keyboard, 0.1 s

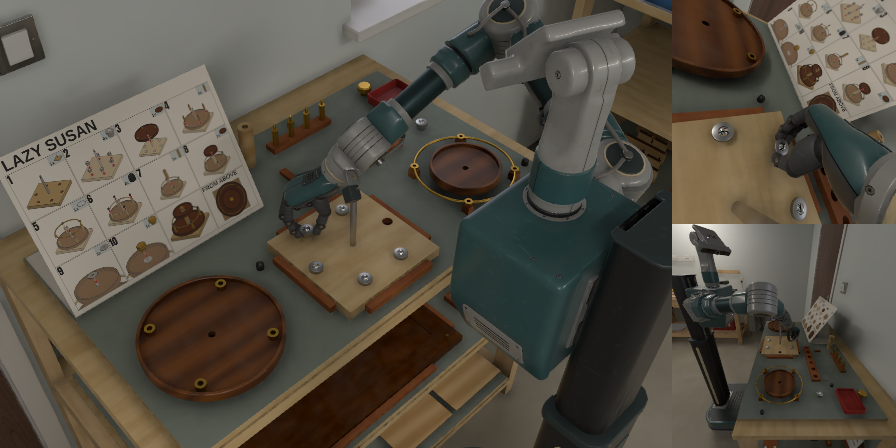R -59 1013 1013, 0 100 0, -100 0 3, 19, tips 15 28 124, 24 62 126, 6 63 125, -10 42 56, -22 42 51. Base. Camera 1066, 0 70 71, 100 0 0

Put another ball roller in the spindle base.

> x14 thumb -1 -8 2 index 1 3 1 middle 0 4 2
